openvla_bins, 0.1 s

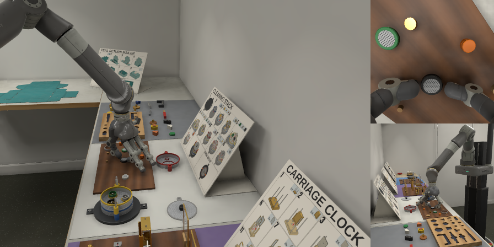R -245 143 1206, -3 92 38, 83 23 -51, 33, tips 0 -30 158, 30 125 157, 0 27 160, -30 124 157. Base. Camera 613, 2 -92 -38

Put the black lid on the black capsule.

128 128 128 128 128 128 53 128 130 128 128 128 128 128 126 128 128 128 128 128 128 128
